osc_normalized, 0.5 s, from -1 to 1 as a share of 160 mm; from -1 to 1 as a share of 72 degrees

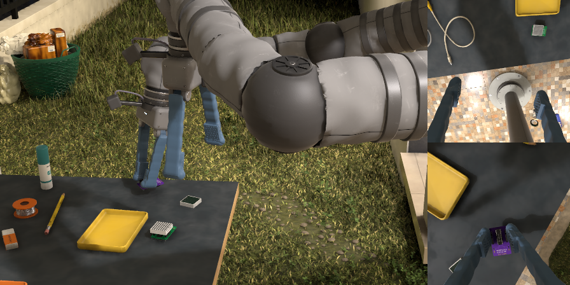R 732 -217 839, 18 17 -97, 64 -77 -1, 26. L 549 98 1034, 0 -1 -100, -26 -97 1, 123. Camera 318 1088 1461, 18 -91 -37, -98 -19 -3

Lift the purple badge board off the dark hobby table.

[-0.061, -0.027, 0.039, -0.013, 0.101, -0.505, 0.99, 0.051, -0.103, -0.082, -0.021, -0.009, -0.078, -0.80]
